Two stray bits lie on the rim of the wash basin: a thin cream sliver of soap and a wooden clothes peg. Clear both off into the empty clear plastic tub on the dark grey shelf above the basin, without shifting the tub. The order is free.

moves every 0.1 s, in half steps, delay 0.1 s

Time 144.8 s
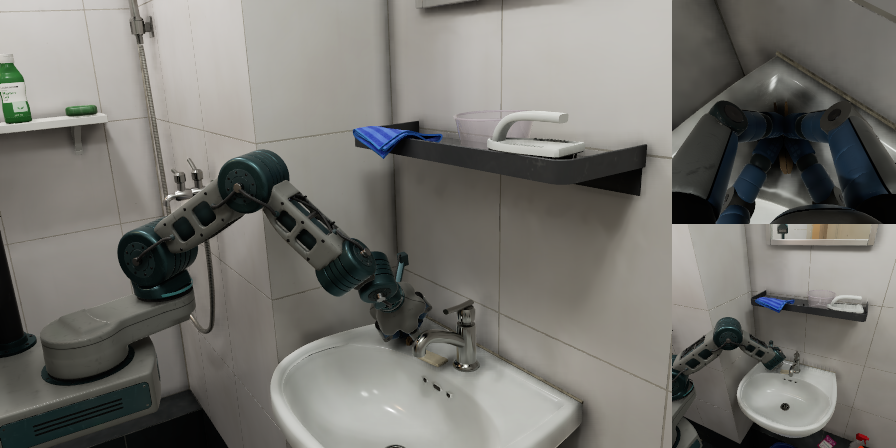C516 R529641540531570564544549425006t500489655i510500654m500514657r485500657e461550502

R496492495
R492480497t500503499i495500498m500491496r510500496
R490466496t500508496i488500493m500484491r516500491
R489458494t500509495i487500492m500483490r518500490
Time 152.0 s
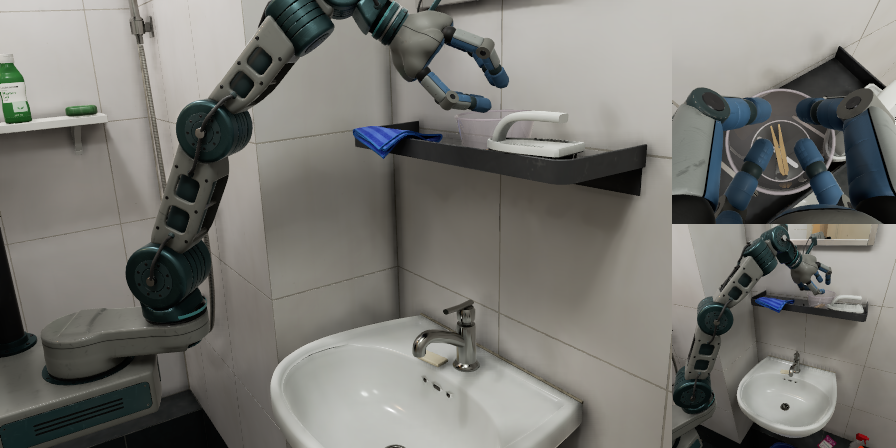C516 R554515480581559494453557433041t500470657i530500658m500529658r471500657e449525489

R435494462
R418520449501500502500
R409534447500500506500
R408542451501500508500
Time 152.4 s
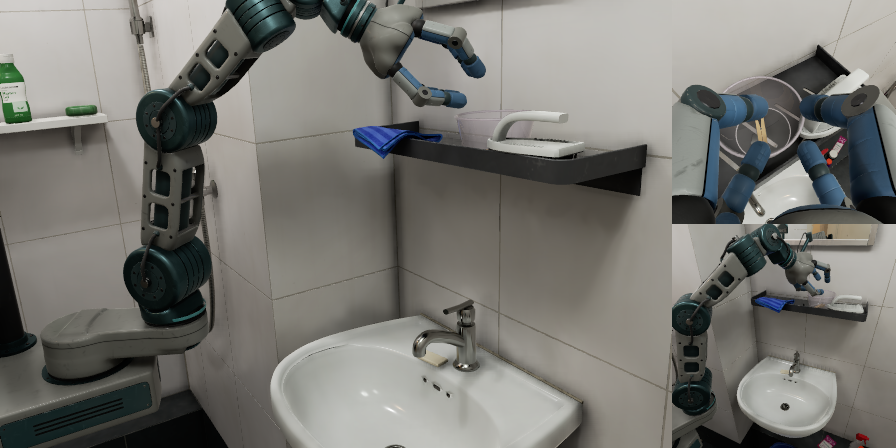C516 R541514472583555493455559432045t500468658i532500658m500532658r468500657e432519489

R414556464501500508500
R420570479501500508500
R431584501501498508500
R444594517501500508500
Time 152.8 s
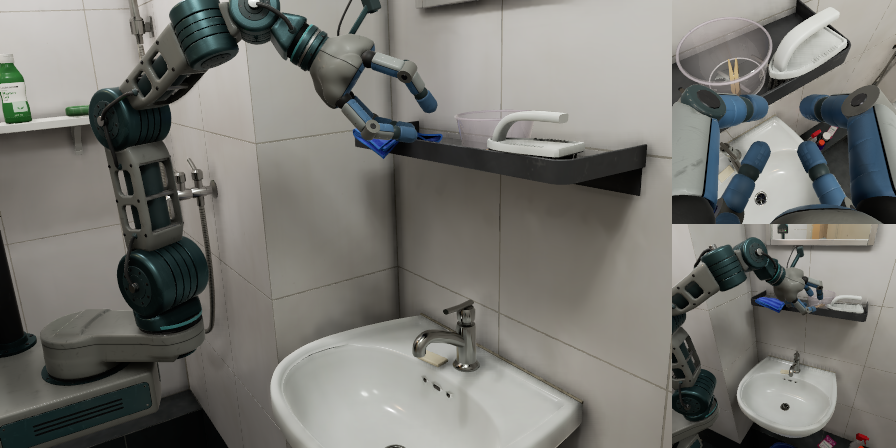C516 R523525464581558493453557433046t500468658i532500658m500532658r468500657e414519492

R456598529
R463600541
R470598547
R476598551
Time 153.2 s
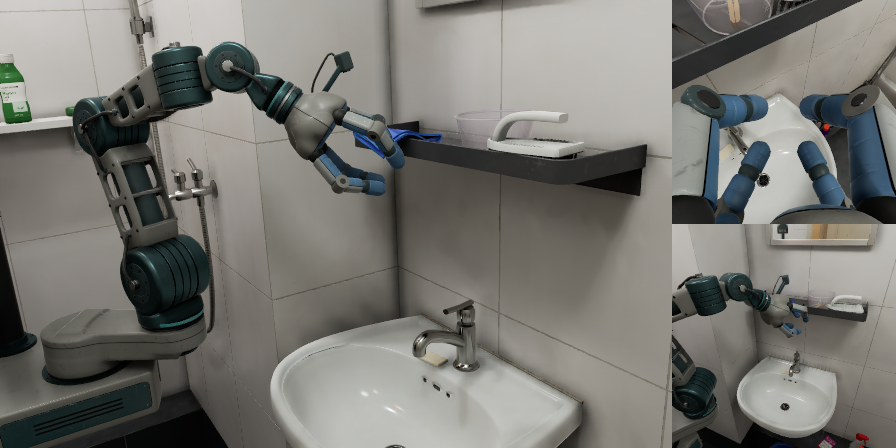C516 R513542469580560494452556433046t500468657i532500658m500532658r468500657e402523506

R480598556
R483596557
R488594559
R491590558
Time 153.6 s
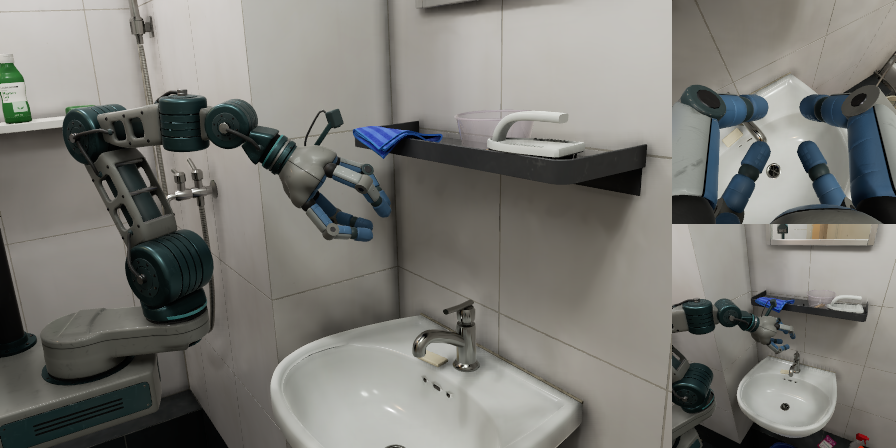C516 R509563480579561494452556433046t500468657i532500658m500532658r468500657e393527516

R495572545
R498552531
R502540525e514486522
R502538525e530476546
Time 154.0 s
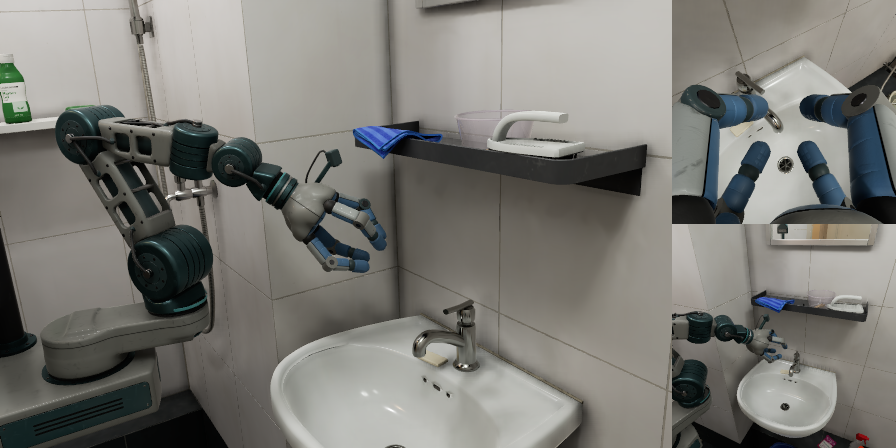C516 R507581491579561494451556433046t500468657i532500658m500532658r468500657e389527518

R504546531e536472546
R508566540e546468527
R514586548500496500500e558470504
R520594552499486498500e579478482
